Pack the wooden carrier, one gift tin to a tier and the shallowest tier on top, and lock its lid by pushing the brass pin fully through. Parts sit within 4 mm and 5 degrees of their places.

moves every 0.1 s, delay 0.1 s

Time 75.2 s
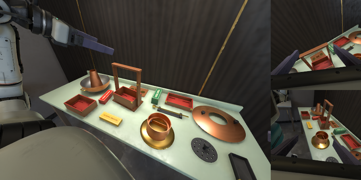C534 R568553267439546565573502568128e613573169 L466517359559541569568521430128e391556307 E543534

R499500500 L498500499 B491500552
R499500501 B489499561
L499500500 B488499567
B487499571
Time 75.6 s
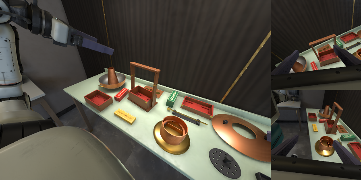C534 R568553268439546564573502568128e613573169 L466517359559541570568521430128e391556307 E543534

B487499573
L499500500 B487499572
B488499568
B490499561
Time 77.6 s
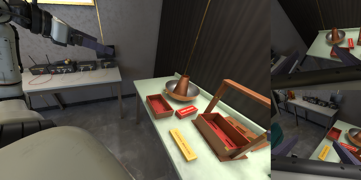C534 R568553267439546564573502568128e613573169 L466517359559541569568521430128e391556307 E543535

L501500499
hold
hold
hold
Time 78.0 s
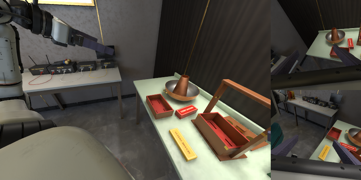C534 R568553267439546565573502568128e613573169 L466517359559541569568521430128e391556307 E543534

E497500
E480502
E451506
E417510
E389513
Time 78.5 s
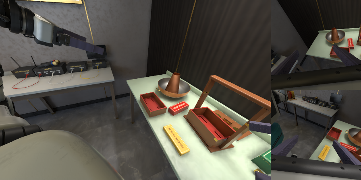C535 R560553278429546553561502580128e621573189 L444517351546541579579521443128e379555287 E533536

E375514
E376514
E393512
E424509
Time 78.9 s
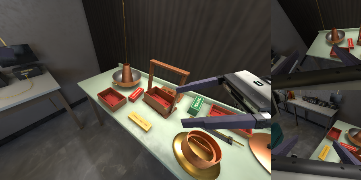C539 R526552301412546510512502599128e624571255 L389515305500541591597521491128e366554216 E503539

hold
hold
hold
hold
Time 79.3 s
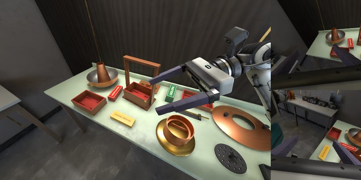C540 R515551304411546497497502600128e619571273 L379515287486541590598521505128e369554197 E494540

hold
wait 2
R503502504500502499460
R507505509499505498460
R513509516498510497460
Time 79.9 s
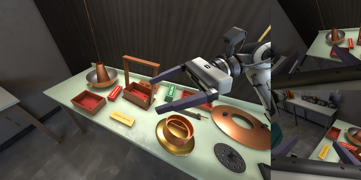C540 R517553307412548501503503600102e620570272 L379515287486541590598521505128e369554197 E494540

R517513523497513495467
R519515525496515494500
R520515525495516494500
R520514524495517494500
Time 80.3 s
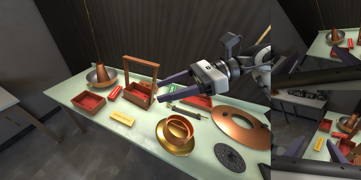C540 R526559318419556517526508596080e625567267 L379515287487541590598521505128e369554197 E494540

R519514524495517493500
R518514523495517493500
R518514522495517493500
R519514522495516492500
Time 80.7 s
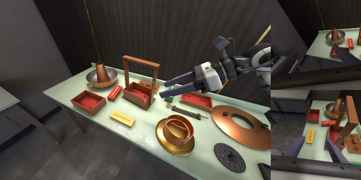C540 R533565327430565530548511587080e628562266 L379515287486541590598521505128e369554197 E494540

R519514523495516492500
R519515524496517493500
R520516524496517493500
R520516524495516493500
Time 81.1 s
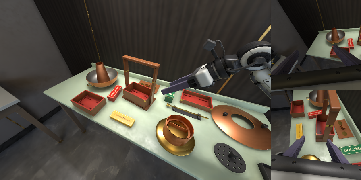C540 R542572337447574541570510571080e626561269 L379515287486541590598521505128e369554197 E494540

R520517525494516494500
R520518525494517494500
R520518525494517494500
R520517525494516494500
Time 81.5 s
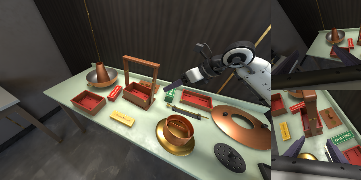C540 R550579349466583544586509550080e622561275 L379515287486541590598521505128e369554197 E494540

R519518526493516495500
R518518526493517495500
R517518525493517495500
R515517524493516496500
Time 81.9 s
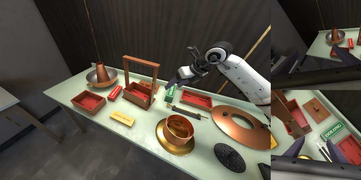C540 R559588361485590540597506523080e615562283 L379515287486541590598521505128e369554197 E494540

R514517524493516497500
R514517523494517497500
R513516523494517497500
R511516522494517498500
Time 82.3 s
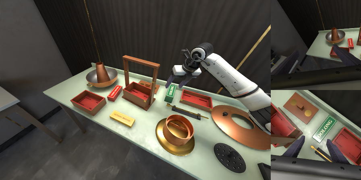C540 R565596372498595532600503497080e605561291 L379515287486541590598521505128e369554197 E494540

R510516522495518498500
R511516522496518498500
R510515521496517499500
R509514519497517501500
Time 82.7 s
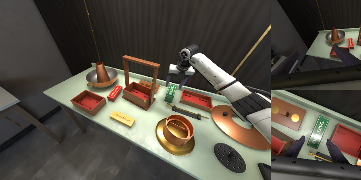C540 R569602380507597524596500473080e594558298 L379515287486541590598521505128e369554197 E494540

R507512516497515501500
R505508511498511501500
R503505507499506501500
R502502503500503500500
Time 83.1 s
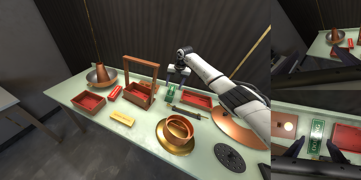C540 R572606385509598519590500456080e587555302 L379515287486541590598521505128e369554197 E494540

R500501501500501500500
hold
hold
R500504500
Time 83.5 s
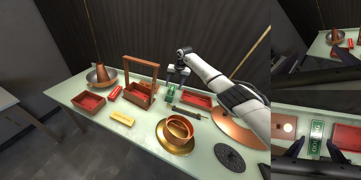C540 R572606385509598518590500456080e586555302 L379515287486541590598521505128e369554197 E494540

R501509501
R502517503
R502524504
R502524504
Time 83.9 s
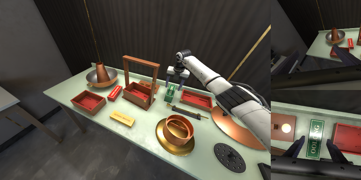C540 R572613386509598518590500455080e585557302 L379515287486541590598521505128e369554197 E494540

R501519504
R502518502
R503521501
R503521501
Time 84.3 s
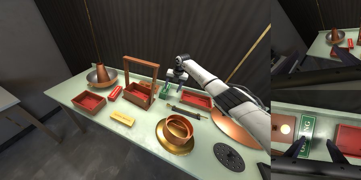C540 R572616389506598521590504456080e585558303 L379515288487541590598520505128e370554198 E494540

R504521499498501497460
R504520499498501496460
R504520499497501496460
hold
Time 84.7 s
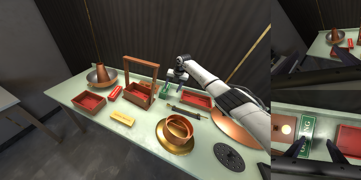C540 R572616389505598521590505457080e585559303 L379515288487541590598520505128e370554198 E494540

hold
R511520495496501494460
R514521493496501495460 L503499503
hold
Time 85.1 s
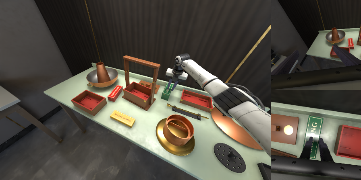C540 R572615390507597522590504456006e585558303 L379515288487541590598520505128e370554198 E494540

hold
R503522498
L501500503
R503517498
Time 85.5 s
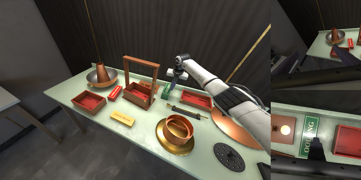C540 R573615389508597521590502456000e584558303 L379515288487541590598520505128e370554198 E494540

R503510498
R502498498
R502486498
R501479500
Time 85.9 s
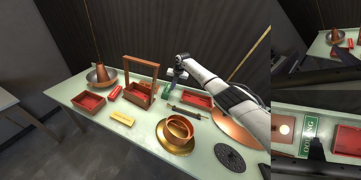C540 R573612388509598519590500456000e584556302 L379515287486541590598521505128e369553197 E494540

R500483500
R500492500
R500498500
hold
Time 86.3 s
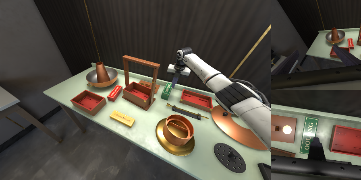C540 R573608388509598519590500456000e584554303 L379515287486541590598521505128e369553197 E494540

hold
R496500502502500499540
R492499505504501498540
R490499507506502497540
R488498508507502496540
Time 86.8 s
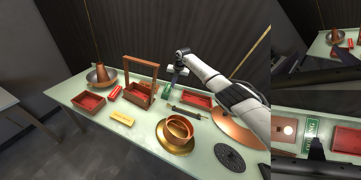C540 R571607389511597523589500455004e584555303 L379515287486541590598521505128e369553197 E494540

R490498507506502497540
R492498505504501498540
R496500503502500499525
hold
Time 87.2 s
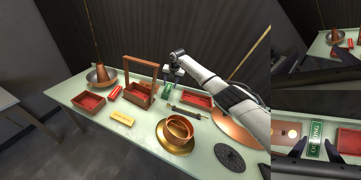C540 R567607392516594530588500453080e583556303 L379515287486541590598521505128e369554197 E494540

hold
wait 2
R500500499
R501500499
hold
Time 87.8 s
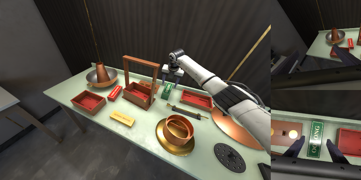C540 R567607392516594530588500453080e583556303 L379515287486541590598521505128e369554197 E494540

hold
hold
R501504501
R501510503
R502517505
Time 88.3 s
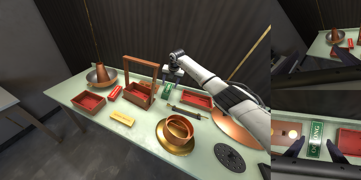C540 R567608392516594530588500453080e583557303 L379515287486541590598521505128e369554197 E494540

R504522507
R504522507
R503519506
R502514505
